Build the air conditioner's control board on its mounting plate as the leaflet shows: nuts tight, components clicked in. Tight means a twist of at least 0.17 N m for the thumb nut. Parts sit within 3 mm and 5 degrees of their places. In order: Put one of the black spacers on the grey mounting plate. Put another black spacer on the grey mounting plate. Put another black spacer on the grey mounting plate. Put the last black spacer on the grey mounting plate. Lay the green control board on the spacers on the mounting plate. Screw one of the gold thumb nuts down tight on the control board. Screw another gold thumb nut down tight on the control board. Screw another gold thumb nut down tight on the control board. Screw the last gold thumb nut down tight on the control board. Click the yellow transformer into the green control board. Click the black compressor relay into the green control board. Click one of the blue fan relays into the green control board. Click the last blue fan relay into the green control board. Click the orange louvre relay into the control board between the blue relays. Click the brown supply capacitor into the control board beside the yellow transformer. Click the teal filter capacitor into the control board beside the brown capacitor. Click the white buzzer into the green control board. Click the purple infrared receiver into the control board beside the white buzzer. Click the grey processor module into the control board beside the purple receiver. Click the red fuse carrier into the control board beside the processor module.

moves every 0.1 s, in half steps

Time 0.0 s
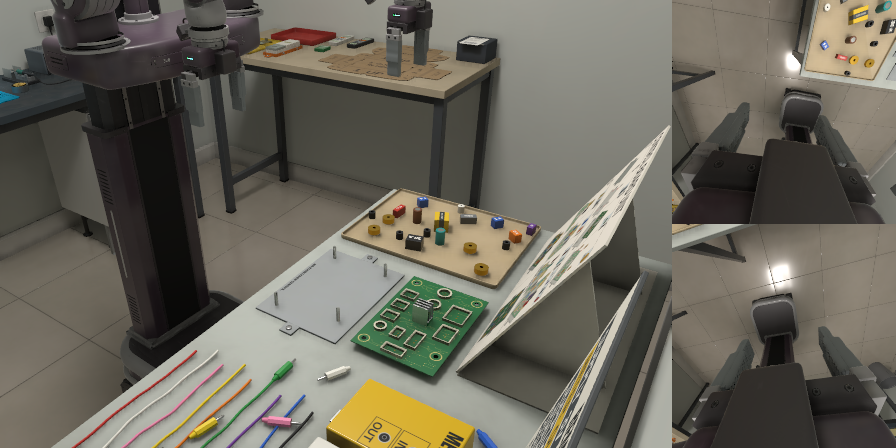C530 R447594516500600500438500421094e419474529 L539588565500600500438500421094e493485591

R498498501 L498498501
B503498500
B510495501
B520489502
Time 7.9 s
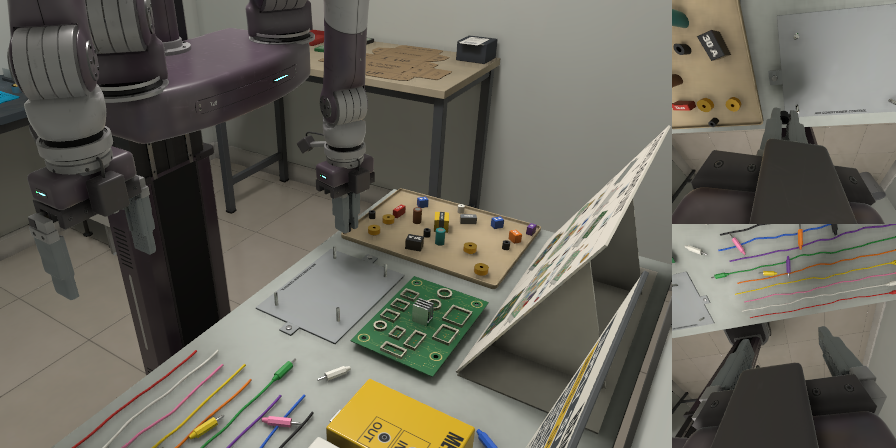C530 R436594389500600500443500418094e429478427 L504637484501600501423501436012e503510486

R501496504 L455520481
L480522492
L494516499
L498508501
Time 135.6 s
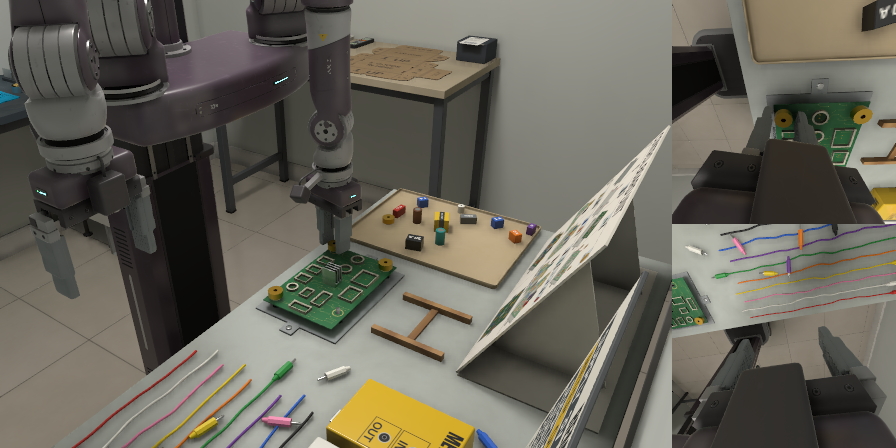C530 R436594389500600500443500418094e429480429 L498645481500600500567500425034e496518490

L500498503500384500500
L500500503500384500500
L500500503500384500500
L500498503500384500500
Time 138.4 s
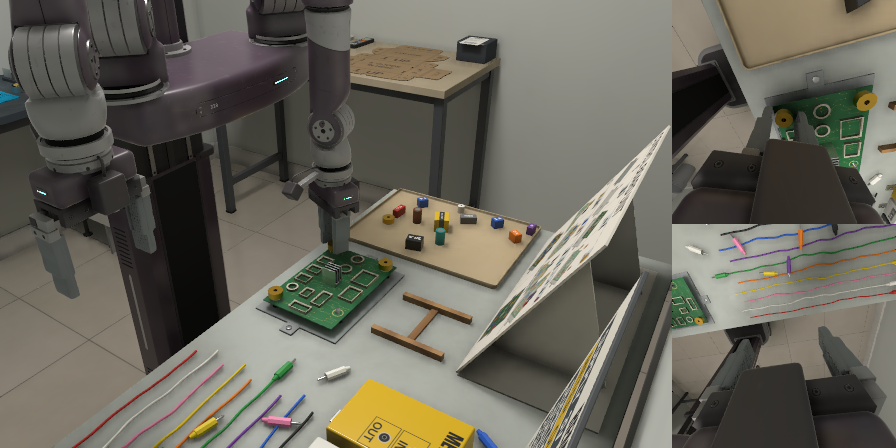C530 R436594389500600500443500418094e429480429 L499645481500600501559500420034e496518490

L500498503498384501500
L500498503498384501500
L500498503500384500500
L500498503500384500500
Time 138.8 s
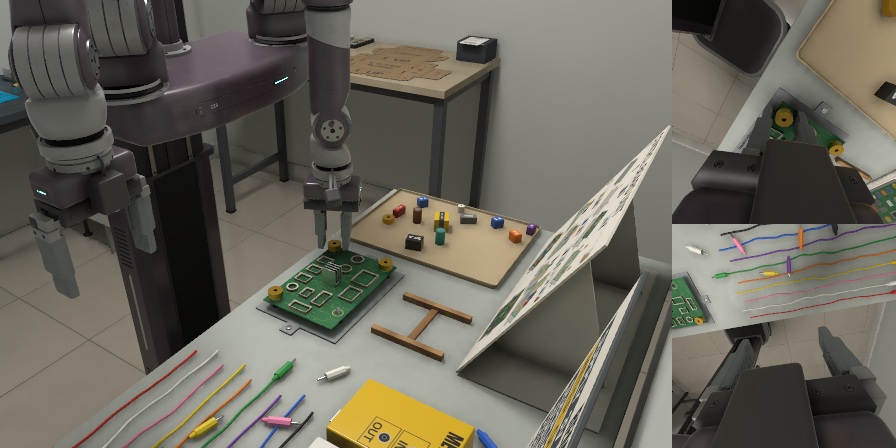C530 R436594389500600500443500418094e429480429 L498645481500600500600500493034e496518490

L498500501500384500500
L498500501500384500500
L498498504500384500500
L500498503498388501500
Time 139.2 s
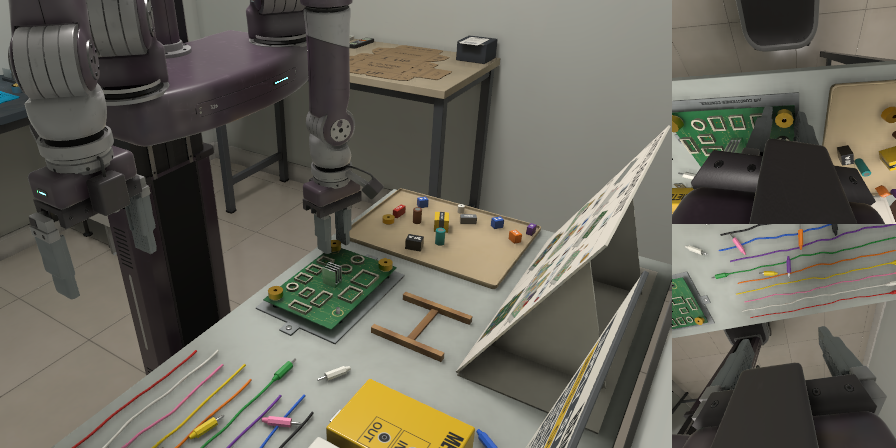C530 R436594389500600500443500418094e429480429 L498645481500600500569500572034e496518490

L500498503498404501500
L500500503500426500500
L500500503500458500500
L498498501500486500500
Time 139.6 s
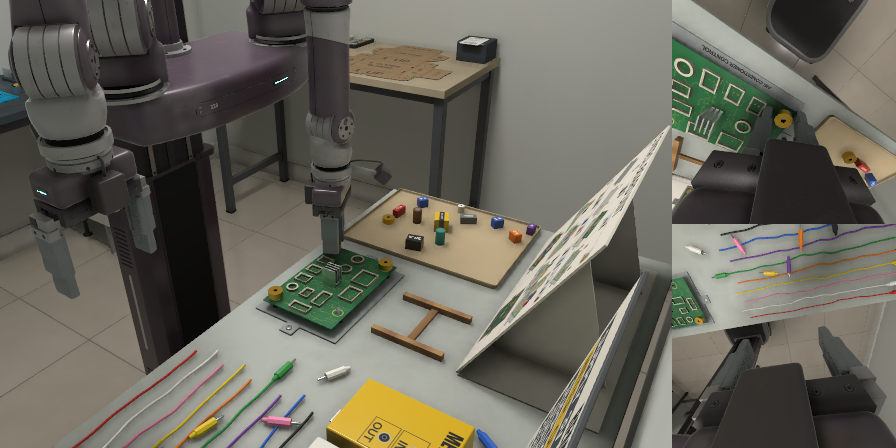C530 R436594389500600500443500418094e429480429 L498645482500600500523500597034e496518490

L498498501500498500500
L500498503
L501498502500506500485
L501498502500530500500
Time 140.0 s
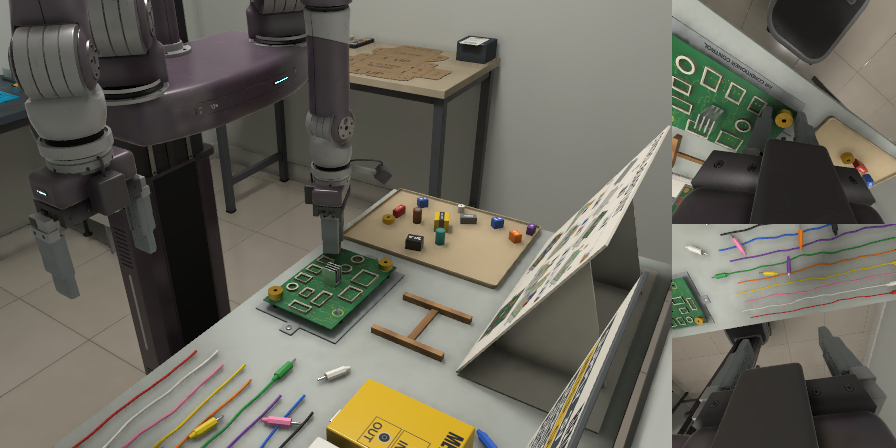C530 R436594389500600500443500418094e429480429 L498645481500600500520500598034e496518490

L498500501500558500500
L500500503499586498500
L500500503499606498500
L500500503500616500500
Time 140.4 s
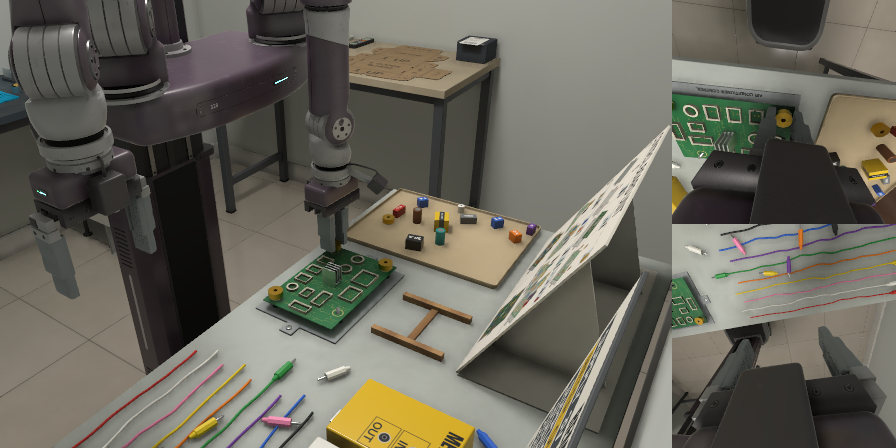C530 R436594389500600500443500418094e429480429 L498645482501600500572499570024e495518490

L500500500500616500500
L498500501500616500500
L498500501500616500500
L498500501500616500500
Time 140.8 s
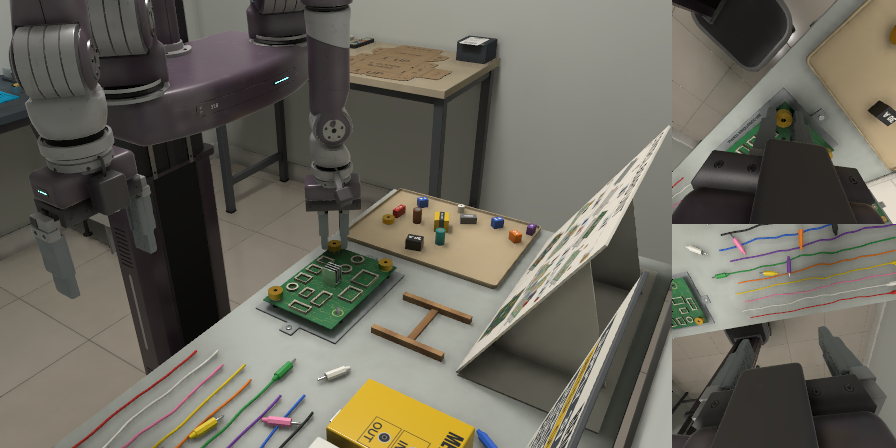C530 R436594389500600500443500418094e429480429 L499645482501600501600500491024e496518490

L498500501498616501500
L498500501498616501500
L498500501500616500500
L498500501500616500500
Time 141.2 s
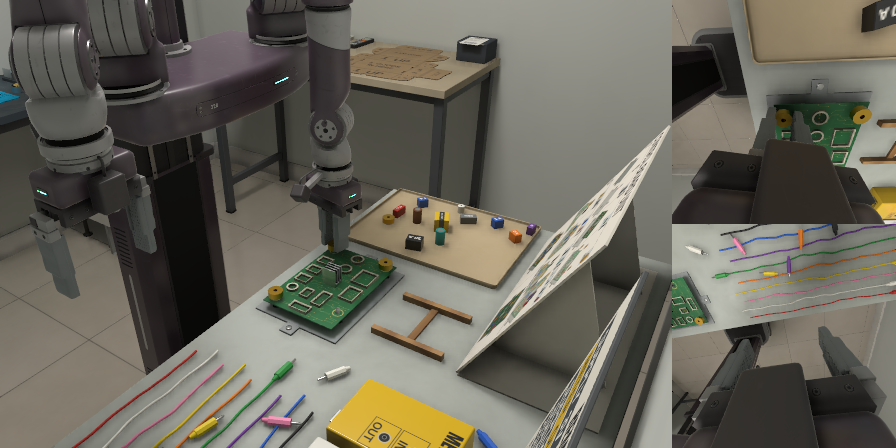C530 R436594389500600500443500418094e429480429 L499645481500600500558500419024e496518490

L498500501500614500500
L497500502500614500500
L497500502500616500500
L497500502500616500500
